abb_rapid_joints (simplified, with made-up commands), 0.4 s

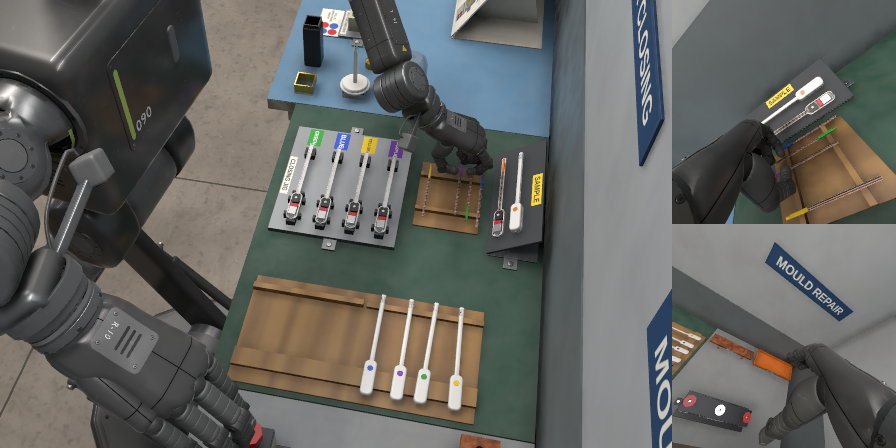R joints 41 111 -10 125 105 -73 31, 311 -382 494, 0 0 -100, 100 0 0, 96, tips 15 -12 123, 21 106 124, 4 106 125, -13 107 122, -28 104 102. L joints 39 65 -84 104 3 -47 95, 414 354 23, 10 2 -99, -97 -22 -10, 4, tips 18 -33 106, 18 -61 107, 6 -43 74, -10 -40 67, -21 -39 59. Torso joints 380. Base. Camera 532 -590 1102, -22 56 -80, 93 36 0
T_ROB_R: MoveAbsJ [40.5,111.5,-9.7,125.3,104.8,-73.1,30.7], v10, fine, tool0;
T_ROB_R: g_MoveTo 96.0;
T_ROB_R: Set_thumb [14.9,-12.0,123.1];
T_ROB_R: Set_index [21.1,105.6,124.2];
T_ROB_R: Set_middle [3.9,106.3,125.3];
T_ROB_R: Set_ring [-12.5,106.7,121.6];
T_ROB_R: Set_little [-28.2,104.4,102.2];
T_ROB_L: MoveAbsJ [39.1,65.4,-83.8,103.7,2.9,-47.2,94.6], v10, fine, tool0;
T_ROB_L: g_MoveTo 4.2;
T_ROB_L: Set_thumb [17.6,-32.9,106.2];
T_ROB_L: Set_index [18.4,-60.8,107.3];
T_ROB_L: Set_middle [6.1,-43.3,73.9];
T_ROB_L: Set_ring [-9.8,-40.0,66.5];
T_ROB_L: Set_little [-21.1,-39.0,59.5];
Set_torso [380.2];
Set_base [0.0,0.0,0.0];

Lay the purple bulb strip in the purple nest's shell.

T_ROB_L: MoveAbsJ [38.3,64.5,-83.7,102.5,1.8,-46.8,95.3], v20, fine, tool0;
T_ROB_L: Set_thumb [17.7,-32.4,106.3];
T_ROB_L: Set_index [18.4,-60.9,107.3];
T_ROB_L: Set_middle [6.3,-43.3,73.8];
T_ROB_L: Set_ring [-9.8,-40.0,66.7];
T_ROB_L: Set_little [-20.7,-39.0,59.5];
Set_base [-0.1,0.0,0.0];
